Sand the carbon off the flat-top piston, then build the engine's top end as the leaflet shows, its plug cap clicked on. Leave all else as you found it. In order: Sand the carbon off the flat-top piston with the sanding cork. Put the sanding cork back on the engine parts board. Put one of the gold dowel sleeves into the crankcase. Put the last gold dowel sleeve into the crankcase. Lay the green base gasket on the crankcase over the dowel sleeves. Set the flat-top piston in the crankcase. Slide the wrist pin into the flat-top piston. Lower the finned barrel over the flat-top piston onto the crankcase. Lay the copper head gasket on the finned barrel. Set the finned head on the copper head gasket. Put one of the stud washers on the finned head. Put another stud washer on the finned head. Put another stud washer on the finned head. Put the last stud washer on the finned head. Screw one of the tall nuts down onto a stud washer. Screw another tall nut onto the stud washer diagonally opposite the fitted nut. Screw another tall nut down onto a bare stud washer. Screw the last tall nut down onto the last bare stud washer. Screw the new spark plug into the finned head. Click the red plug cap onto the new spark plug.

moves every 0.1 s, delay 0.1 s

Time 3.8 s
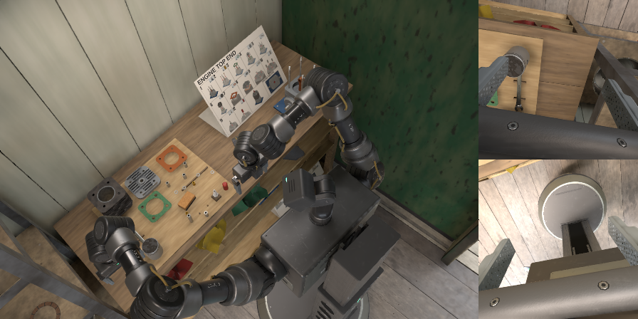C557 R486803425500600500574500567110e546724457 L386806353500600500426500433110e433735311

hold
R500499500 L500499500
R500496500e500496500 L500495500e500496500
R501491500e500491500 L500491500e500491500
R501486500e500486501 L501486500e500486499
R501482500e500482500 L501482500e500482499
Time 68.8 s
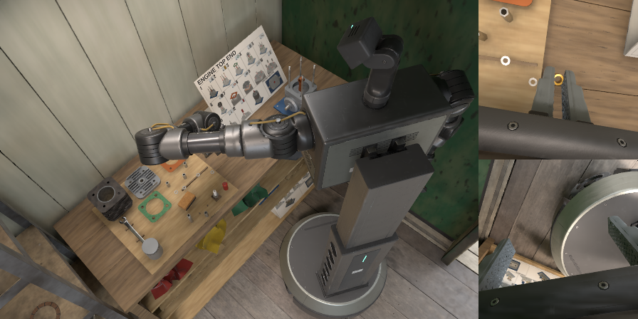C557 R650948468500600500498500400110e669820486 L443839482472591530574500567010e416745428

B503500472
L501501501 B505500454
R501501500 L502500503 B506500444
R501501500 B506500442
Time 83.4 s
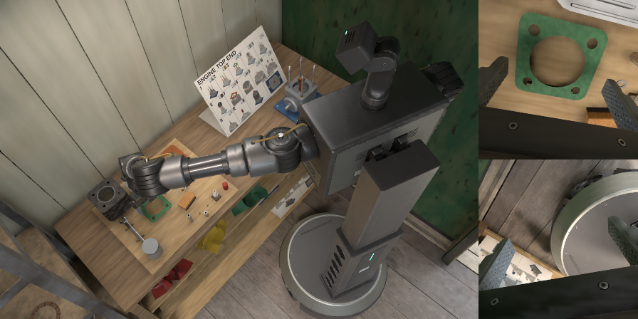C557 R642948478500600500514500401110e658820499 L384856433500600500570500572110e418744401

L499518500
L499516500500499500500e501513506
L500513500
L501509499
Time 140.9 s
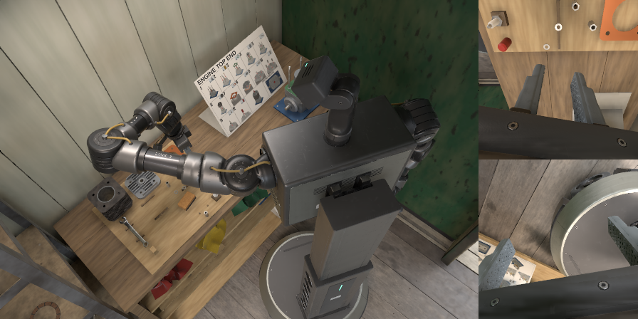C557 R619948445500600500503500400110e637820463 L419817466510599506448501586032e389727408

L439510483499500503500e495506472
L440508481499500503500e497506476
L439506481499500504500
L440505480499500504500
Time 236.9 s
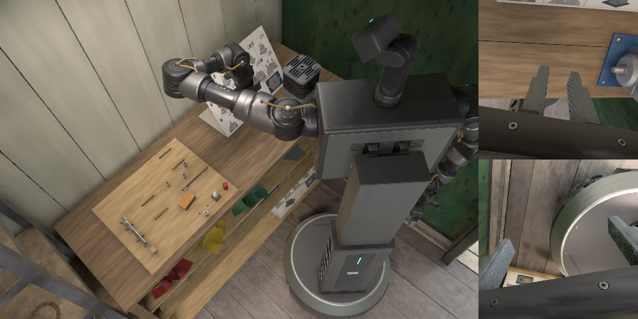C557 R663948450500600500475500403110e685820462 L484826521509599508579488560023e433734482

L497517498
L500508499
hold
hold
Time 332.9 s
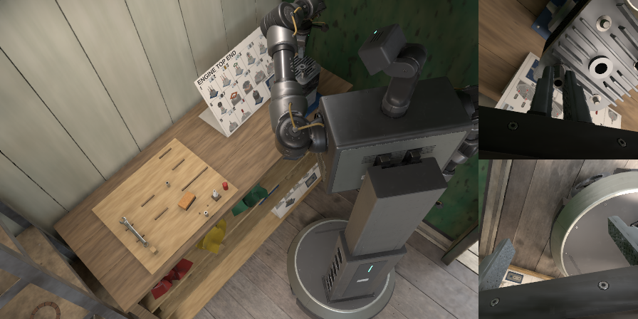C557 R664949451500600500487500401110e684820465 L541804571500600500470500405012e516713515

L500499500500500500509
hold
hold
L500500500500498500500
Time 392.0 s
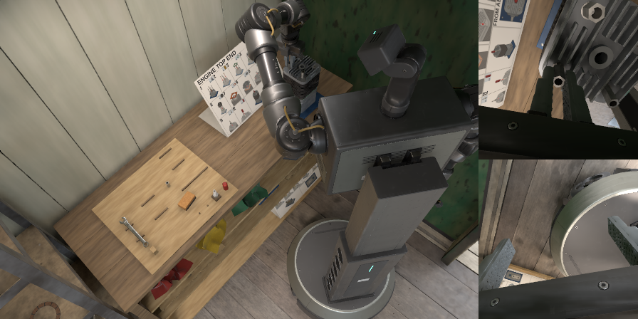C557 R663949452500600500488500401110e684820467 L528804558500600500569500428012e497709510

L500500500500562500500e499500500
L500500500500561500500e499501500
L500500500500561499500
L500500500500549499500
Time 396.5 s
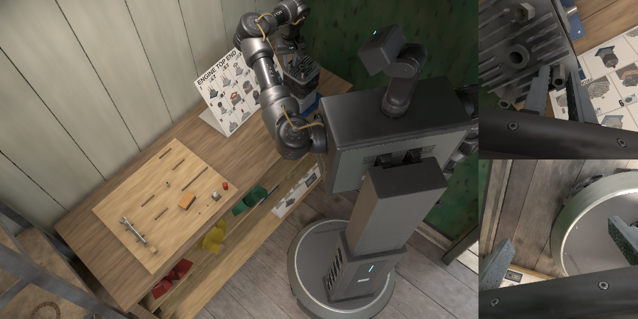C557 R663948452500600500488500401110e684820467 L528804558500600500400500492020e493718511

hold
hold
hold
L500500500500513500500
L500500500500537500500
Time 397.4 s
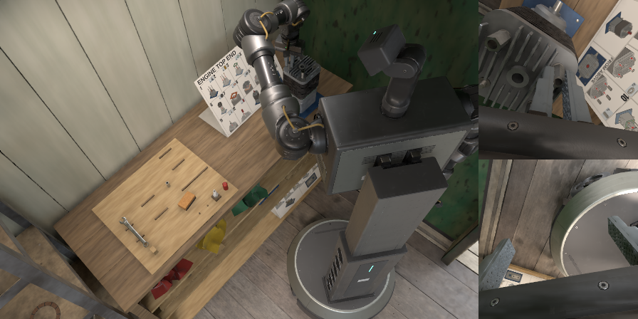C557 R663948452500600500488500401110e684820467 L528804558500600500422500563012e495713511

L500500500501562500500e507485498
L500500500501561500500e504490498
L500500500501561500500e501496499
L500500500500561500500e500500500
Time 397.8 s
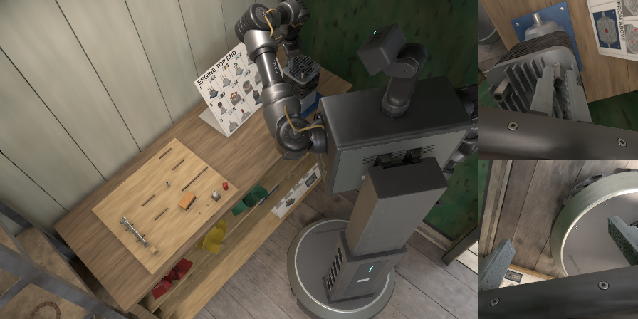C557 R663949452500600500488500401110e684820467 L528804558500600500498500600012e497709510

L500500500500562500500e499501500
L500500500500561500500e498502500
L500500500500562500500
L500500500500562500500e499499499
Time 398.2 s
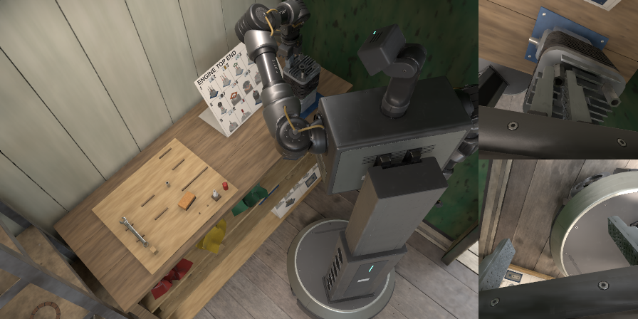C557 R663948452500600500488500401110e683820467 L528805558500600500575500566012e497709510

L500500500500562500500e499502500
L500500500500561500500
L500500500500561499500e499500500
L500500500500562499500e497502500
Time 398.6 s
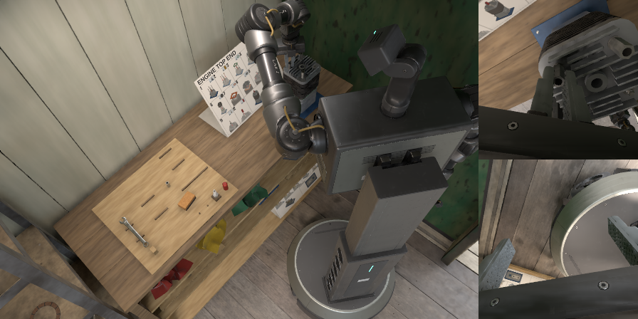C557 R663948452500600500488500401110e684820467 L528805558500600500599500485012e497709510

L500500500500554499500
L500500500500538499500
L500500500500526500500e498502500
L500500500500521500500
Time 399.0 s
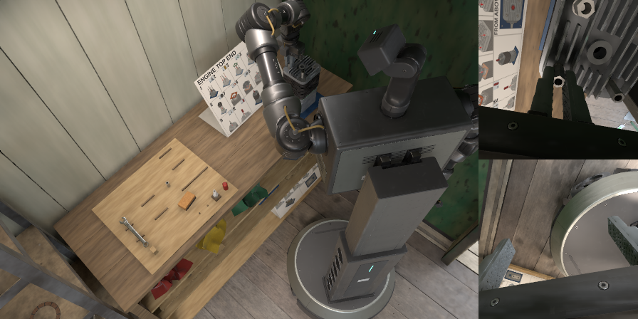C557 R663948452500600500488500401110e684820467 L528805558500600500569500427012e497708510

L500500500500520500500
L500500500500520500500e499499499
L500500500500520500500
L500500500500520500500e498502500
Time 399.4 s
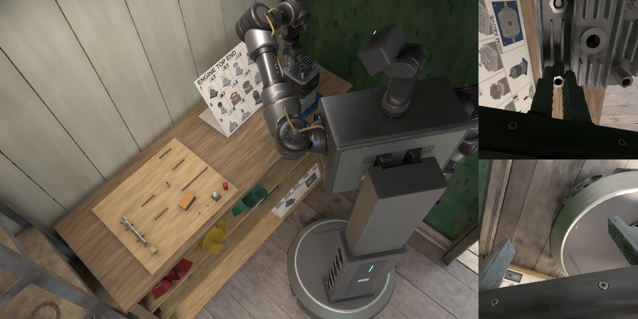C557 R663949452500600500488500401110e684820467 L528805558500600500545500411012e497709510

L500500500500521499500
L500500500500521499500
L500500500500518500500
L500500500500514500500
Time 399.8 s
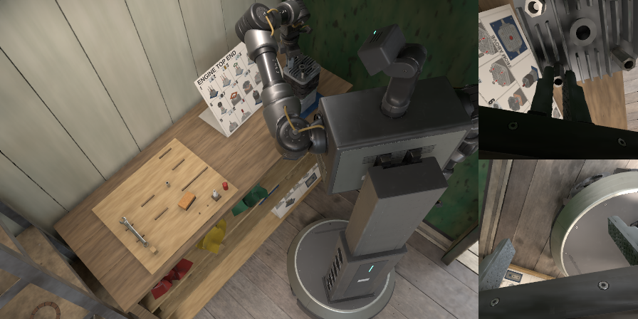C557 R663948452500600500488500401110e684820467 L528805558500600500519500402012e497708510

L500500500500510500500e498502500
L500500500500509500500
L500500500500508500500
L500500500500508500500e497503500
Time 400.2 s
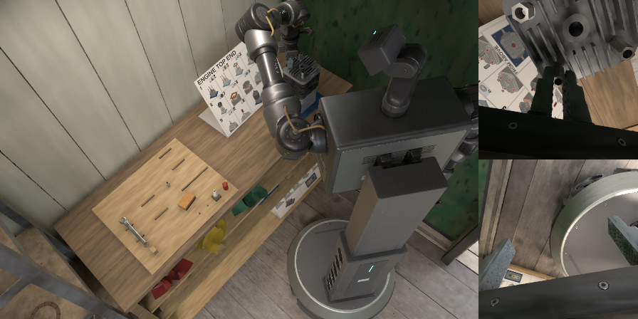C557 R663948452500600500488500401110e684820467 L528805558500600500508500400012e497709510

L500500500500509500500
L500500500500509500500
L500500500500499500500
hold
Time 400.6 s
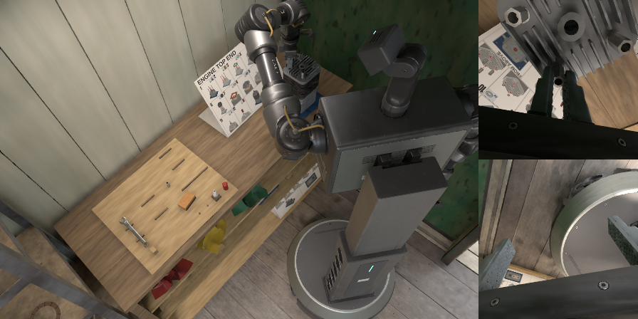C557 R663948452500600500488500401110e683820467 L528805558500600500498500400012e497710510

hold
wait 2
L500500500500499500513
hold
hold
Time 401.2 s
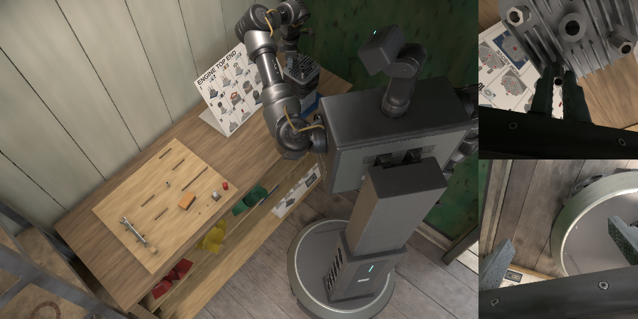C557 R663948452500600500488500401110e683820467 L528805558500600500502500400013e497710510

L500500500500500500500
L500498500
L500489500
L497480498500499500500
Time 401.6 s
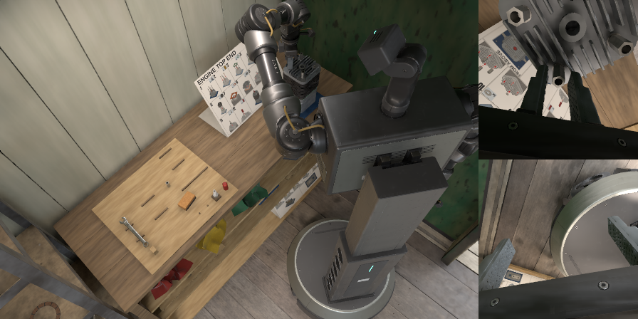C557 R663948452500600500488500401110e683820467 L528803558500600500502500400025e497709510

L483478491500494500500
L468485483500489500500
L455499477500485500500
L448514474500483500500
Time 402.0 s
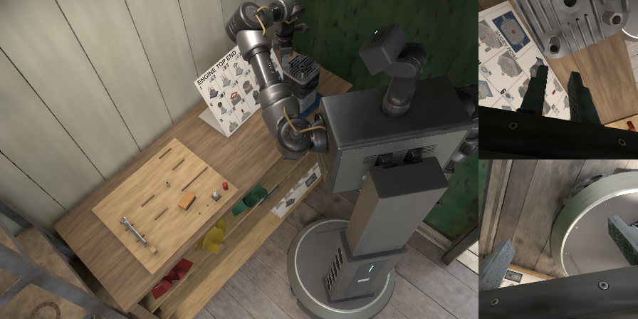C557 R663949452500600500488500401110e683820467 L520797554499600500512500401025e490704506

L447523472500482500500
L448525471500481500500
L450525470499480500500
L450523470500479500500e452522472
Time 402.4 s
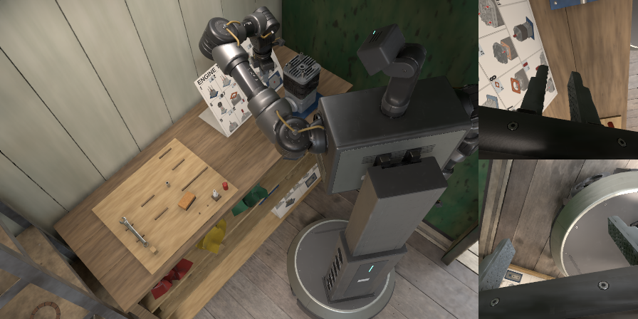C557 R663948452500600500488500401110e683820467 L496807540500600500541500409025e464711495

L450523469500479500500e454523469
L449524468500478500500
L449523467500478500500
L450522466500477500500
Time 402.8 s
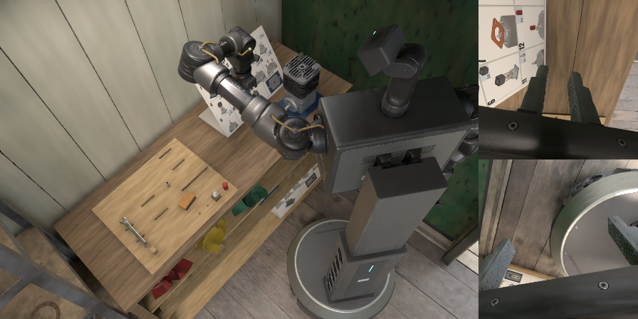C557 R663948452500600500488500401110e684820467 L476817526500600500567500426025e447720480

L452520466500477500500
L451520466500477500500e469522457
L451519465500477500500e472521455
L450519464500477500500
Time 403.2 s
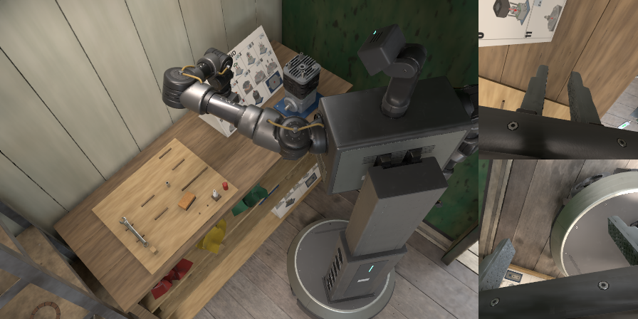C557 R663948452500600500488500401110e684820467 L457825511500600500588500452025e434728461

L451517464500477500500
L452516463499477501500e482517455
L452515462499477501500
L452515462500478500500
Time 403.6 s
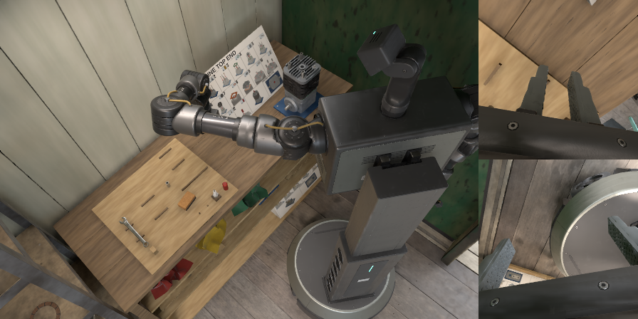C557 R663948452500600500488500401110e684820467 L437832495500600500598500483025e427734442

L452514461500479500500
L452513460500479500500
L452513460500479501500
L453513459500480501500
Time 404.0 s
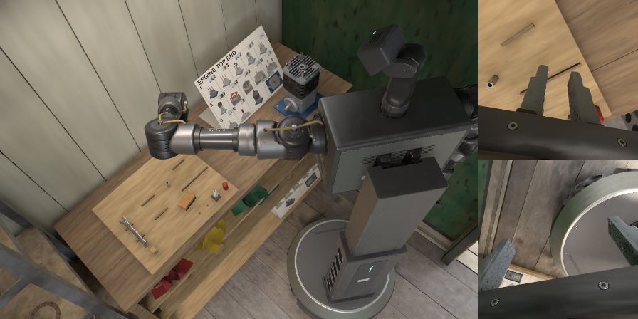C557 R663948452500600500488500401110e684820467 L418838478500600500599500513025e425738426

L455514459500481501500
L457515460500483500500
L462518464500485500500
L469521471500487501500
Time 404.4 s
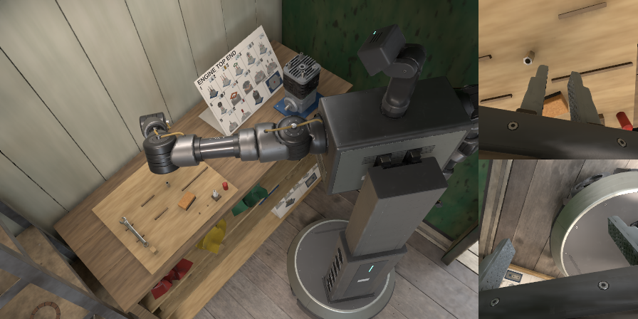C557 R663948452500600500488500401110e684820467 L403843463501600500594499535025e425740418

L482521482500491501500
L491518491500495501500
L498510498500498500500
L500503500500499500500
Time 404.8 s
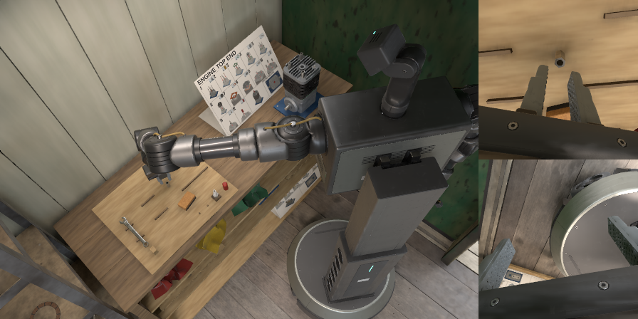C557 R663948452500600500488500401110e684820467 L396851456500600500589500545025e425741419

hold
hold
L500507501
L500513503
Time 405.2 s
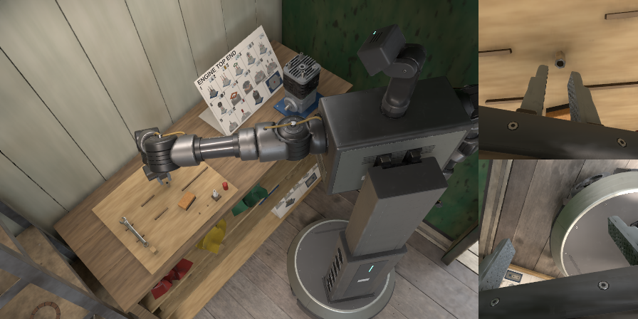C557 R663948452500600500488500401110e684820467 L396852456500600500589500546025e425742419

L500518503
L500519502501500500500
L500516500
L500511500e501509504
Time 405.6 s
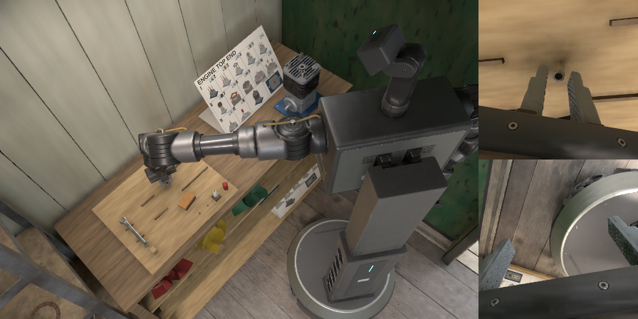C557 R663948452500600500488500401110e684820467 L396860457500600500589500546025e425744425

L500506500
hold
hold
hold
hold
